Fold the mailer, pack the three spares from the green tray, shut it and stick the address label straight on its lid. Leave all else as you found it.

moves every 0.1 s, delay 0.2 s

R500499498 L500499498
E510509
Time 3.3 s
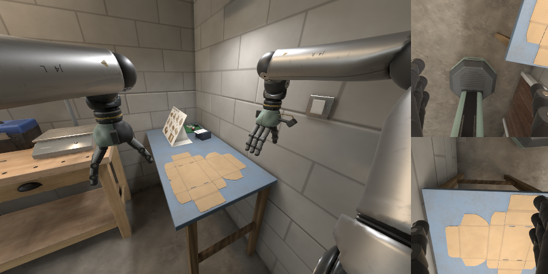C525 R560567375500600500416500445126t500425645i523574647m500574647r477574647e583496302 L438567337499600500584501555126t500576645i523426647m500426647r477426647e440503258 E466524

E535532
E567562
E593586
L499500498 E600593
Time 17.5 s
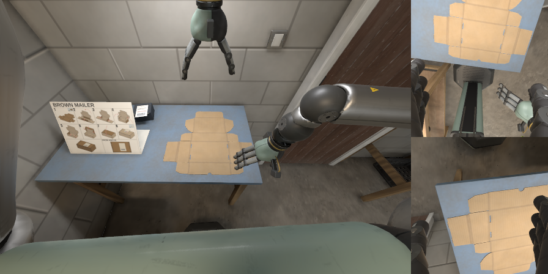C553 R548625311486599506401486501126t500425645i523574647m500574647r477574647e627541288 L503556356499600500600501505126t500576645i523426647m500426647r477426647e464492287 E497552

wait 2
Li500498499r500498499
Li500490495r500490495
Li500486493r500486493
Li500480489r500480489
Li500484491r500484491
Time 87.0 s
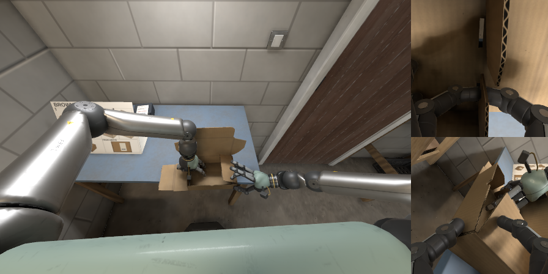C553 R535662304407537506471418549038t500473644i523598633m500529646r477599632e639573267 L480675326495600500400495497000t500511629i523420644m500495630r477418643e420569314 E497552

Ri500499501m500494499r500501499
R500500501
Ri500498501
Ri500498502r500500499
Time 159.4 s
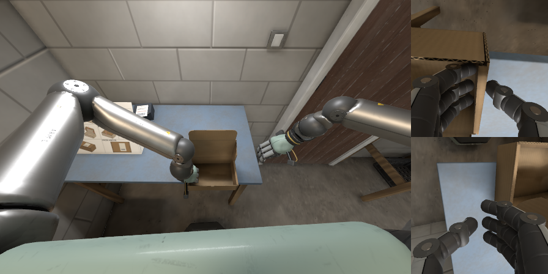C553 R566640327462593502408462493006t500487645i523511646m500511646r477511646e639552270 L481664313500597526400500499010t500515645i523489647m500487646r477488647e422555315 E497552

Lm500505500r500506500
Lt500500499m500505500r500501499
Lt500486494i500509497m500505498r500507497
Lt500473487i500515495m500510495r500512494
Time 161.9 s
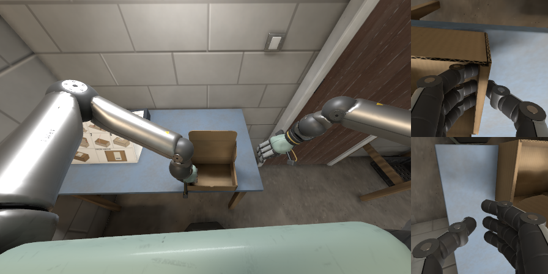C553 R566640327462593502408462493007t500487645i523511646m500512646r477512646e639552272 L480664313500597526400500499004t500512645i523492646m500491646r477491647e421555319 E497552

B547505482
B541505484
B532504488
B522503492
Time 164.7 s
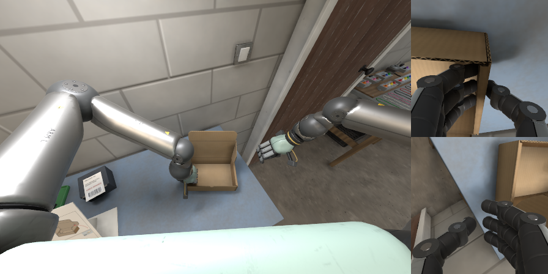C553 R566640326462592502408462493007t500487645i523512646m500512646r477512646e639552270 L480664312500597526400500499004t500512645i523492646m500491646r477491647e420555315 E497552

L471499498501490500500
L471499498501490500500
L472500498500490501500
L473500498500490501500e481497493
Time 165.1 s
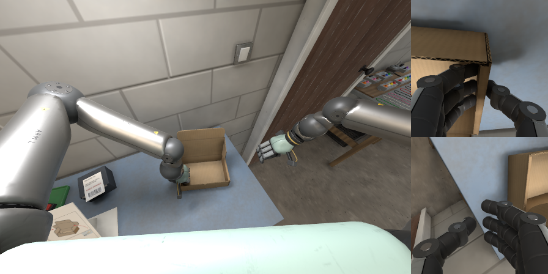C553 R566640326462593502408462493007t500487645i523512646m500512646r477512646e639552269 L467664312496597526402501482004t500512645i523492646m500491646r477491647e410555311 E497552

L475499499500491500500t500476487i500516492m500512494r500513494e481494493
L484499499500495500500t500491497i500506498m500504499r500505499e487498494
L494500499500498500500t500501500i500499500m500499500r500500501e496500498
Lr500499500
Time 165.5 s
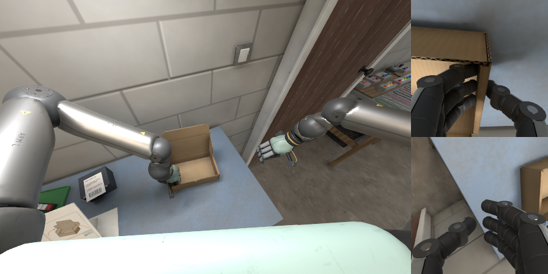C553 R566640326462593502408462493007t500487645i523512646m500512646r477512646e639552269 L457664312493597525404500471004t500513645i523492646m500491646r477491647e402553308 E497552

Lt500500499
Lt500500499i500499500m500499500r500499499
Lt500502499i500497500m500497500r500497499
Lt500504499i500492499m500493499r500493499
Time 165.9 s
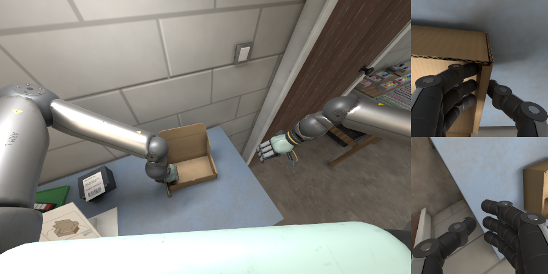C553 R566639326462592502408462493007t500487645i523512646m500512646r477512646e639552269 L457664312492597525405500470008t500515645i523490647m500490647r477489647e402553308 E497552

Lt500505500i500494500m500494500r500494500
Lt500503500m500496500r500496500
L500496498i500497500m500497500r500498500
L500483496t500504500i500495500m500495500r500495500
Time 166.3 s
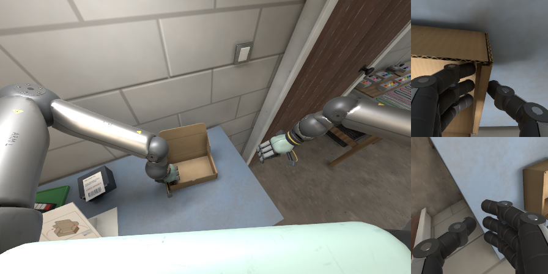C553 R566639326462593502408462493007t500487645i523512646m500512646r477512646e639552269 L457664312492597525405500470018t500519645i523484646m500484646r477484646e402553308 E497552

L498470493500499499500t500502500i500497500m500497500r500497500
L484466488497496495500t500505500i500495500m500495500r500495500
L468470482495494491500t500507500i500493500m500493500r500493500
L457478482494492489500t500510500i500490500m500490500r500490500
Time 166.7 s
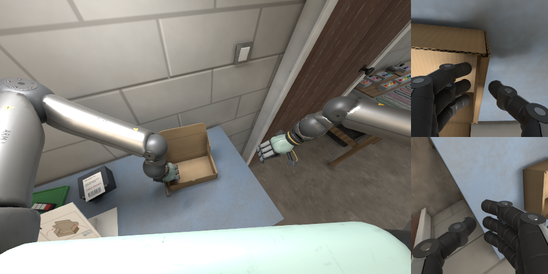C553 R566640326462592502408462493007t500487645i523512646m500512646r477512646e639552269 L454654309495597523405502468024t500522645i523480646m500480646r477480646e395546304 E497552

L454486485495491490500t500512500i500489500m500489500r500489500
L451490492498491492500t500513500i500488500m500488500r500488500
L450493500501491495500t500513500i500488500m500488500r500488500
L448495505502491497500t500513500i500488500m500488500r500488500
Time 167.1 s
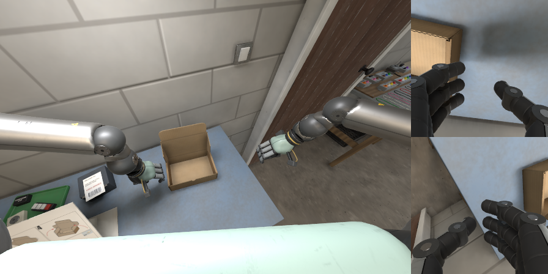C553 R566639326462593502408462492007t500487645i523512646m500512646r477512646e640552270 L439647304505598517410512458044t500531645i523470646m500470646r477470647e367546274 E497552

L446496507503490498500t500513500i500488500m500488500r500488500
L446497507503490498500t500513500i500488500m500488500r500488500
L446497506503491498500t500513500i500487500m500488500r500488500
L446496506504490499500t500512500i500488500m500488500r500488500
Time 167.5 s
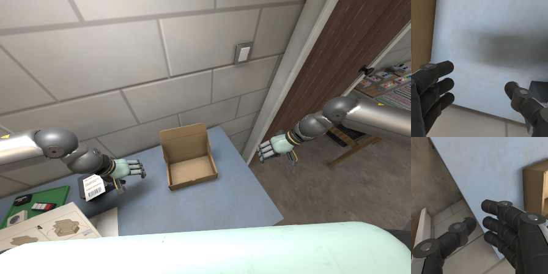C553 R566639327462593502408462493007t500487645i523512646m500512646r477512646e640552270 L415645307507597521418518446071t500545645i523457647m500456646r477456647e355552244 E497552

L448495504504490499500i500492500m500492500r500492500
L448495500502489500500
L447495495501487500500
L448495489501486501500
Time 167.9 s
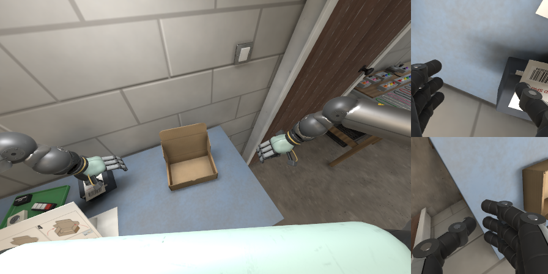C553 R566639327462593502408462493007t500487645i523512646m500512646r477512646e640552270 L392643309506596527427523436095t500557645i523444647m500444647r477444647e355558225 E497552

L450495483500485501500e505510470
L451495477498483502500
L455494474498483502500e505499478
L455494471497483503500e504489480
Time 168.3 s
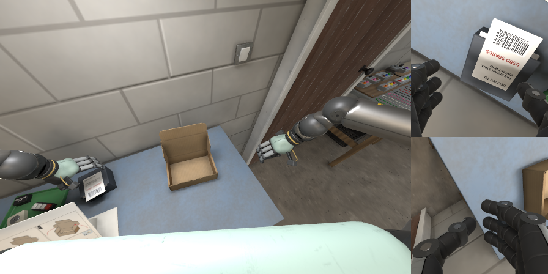C553 R566639327462593502408462493007t500487645i523512646m500512646r477512646e640552270 L369641304500596528442523422097t500558645i523443647m500444647r477444647e357562211 E497552

L456494470496483503500e503484484
L457493470496483503500e503482486
L456493469497482503500e503482487
Re499498501 L460494473497484502500e503483491
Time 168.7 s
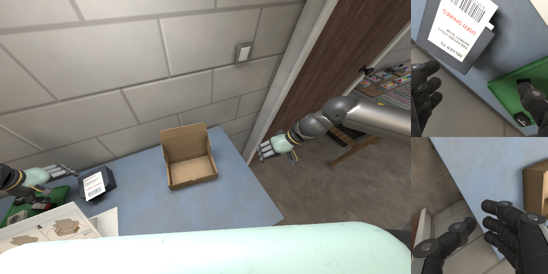C553 R566639327462593502408462493007t500487645i523512646m500512646r477512646e640552270 L347638290489597521466516407097t500558645i523443647m500444647r477444647e359556203 E497552

L466495477497487502500e502486494
L480497486498492502500
L493498494
hold
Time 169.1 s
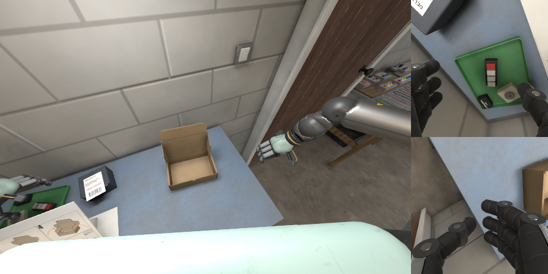C553 R566639327462593502408463493007t500487645i523512646m500512646r477512646e640552270 L333636281483598515484512402097t500558645i523443647m500444647r477444647e360550200 E497552

hold
hold
hold
hold
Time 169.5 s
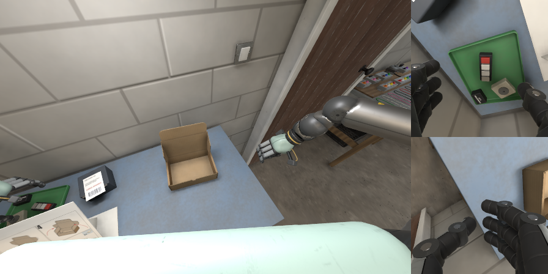C553 R566639327462593502408463493007t500487645i523512646m500512646r477512646e640552270 L332636281483597514484512402097t500558645i523443647m500444647r477444647e360550200 E497552

L502499499
hold
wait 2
L495506499499499500500t500496500i500502500m500503500r500502500
L489513500498498499500t500493500i500506500m500506500r500506500
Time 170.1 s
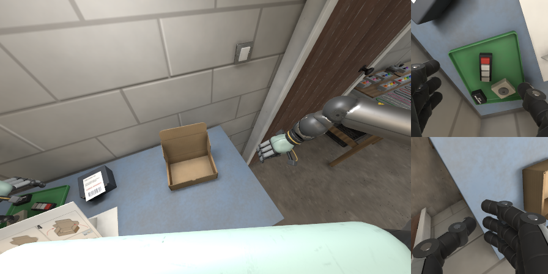C553 R566639327462593502408462493007t500487645i523512646m500512646r477512646e640552270 L332636281483597514485512402097t500558645i523443647m500444647r477444647e360550200 E497552

L487516501498497499500t500489500i500509500m500509500r500509500
L487515501498497499500t500490500i500511500m500511500r500511500
L487515500497498499500t500492500i500512500m500512500r500511500
L487515500497498499500t500495500i500512500m500512500r500512500
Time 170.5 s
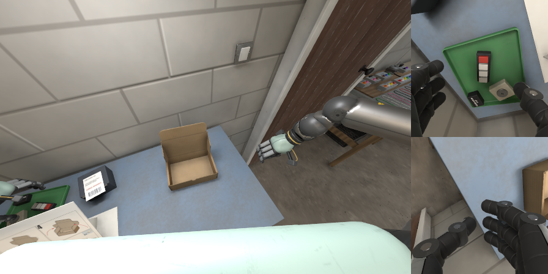C553 R566639327462593502408463493007t500487645i523512646m500512646r477512646e640552270 L327644281484598510489508401078t500549645i523453647m500453647r477453647e358550205 E497552

L487515500497498500500t500495500i500511500m500510500r500511500
L488515501498498500500t500494500i500505500m500505500r500505500
L488515501498497499500t500493500i500504500m500504500r500504500
L487515500497497499500t500501500i500501500m500501500r500501500
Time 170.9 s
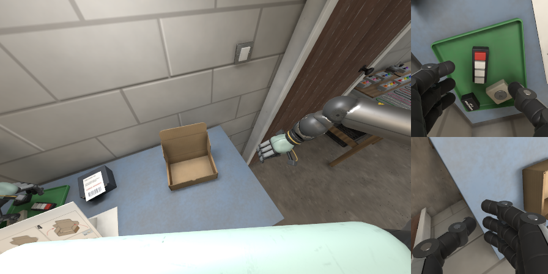C553 R566639327462593502408463493007t500487645i523512646m500512646r477512646e640552270 L322650281485599506491505400064t500544645i523463647m500463647r477463647e356552212 E497552

L487514500497497500500t500493499i500506499m500506499r500506499
L488514501498498500500t500499500i500501500m500501500r500501500
L493508500499499500500t500495500
Lt500493499i500502500m500502500r500502500
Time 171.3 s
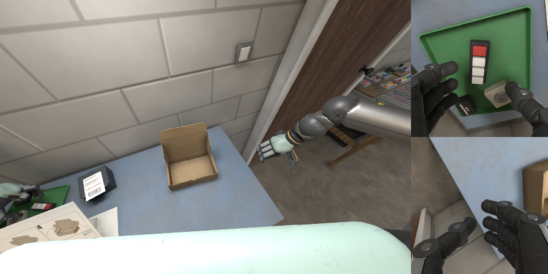C553 R566639327462593502408463493007t500487645i523512646m500512646r477512646e640552270 L316657282486599501495500400055t500540645i523467646m500467646r477467646e355553220 E497552

Lt500482497i500508499m500508499r500508499
Lt500498500i500499500m500499500r500499500
hold
Lt500507501
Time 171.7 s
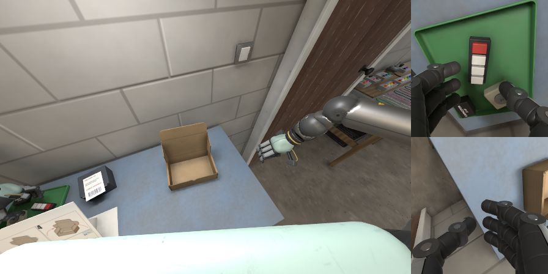C553 R566639327462593502408463493007t500487645i523512646m500512646r477512646e640552270 L315657282486599501496500400044t500530644i523469646m500469646r477469646e355554221 E497552

hold
Lr500499500
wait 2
L502511499t500499500i500501500m500501500r500501500
L503523499500501500500
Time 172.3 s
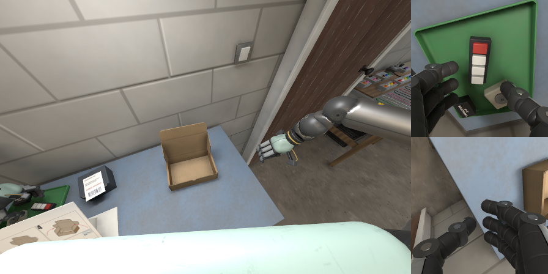C553 R566639327462593502408463493007t500487645i523512646m500512646r477512646e640552270 L315657282486599501496500400053t500536645i523466647m500466646r477465647e355554221 E497552

L503526499
L502523499
L501520499
L501517499
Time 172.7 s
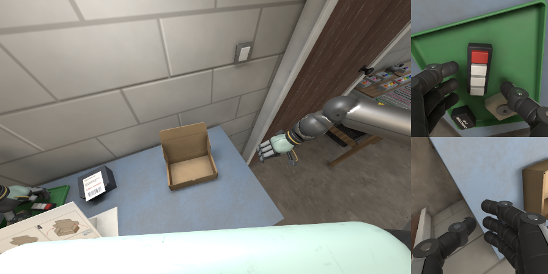C553 R566639327462593502408463493007t500487645i523512646m500512646r477512646e640552270 L316668282486599501495500400052t500535645i523466647m500466646r477466647e355555225 E497552

L501510499
hold
hold
Lt500499500i500501500m500502500r500502500
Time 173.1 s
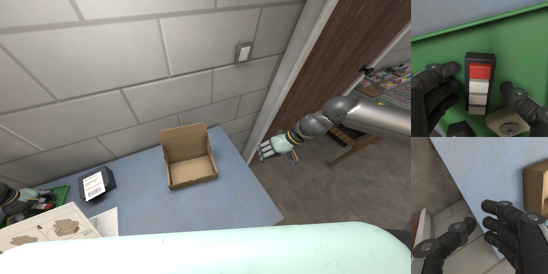C553 R566639327462593502408462493007t500487645i523512646m500512646r477512646e640552270 L316673282487599501495500400051t500535645i523467646m500466646r477466647e354557228 E497552

Lt500495500i500505500m500505500r500505500
Lt500492500i500509500m500508500r500509500
Lt500489500i500512500m500511500r500511500
Lt500489500i500512500m500511500r500511500
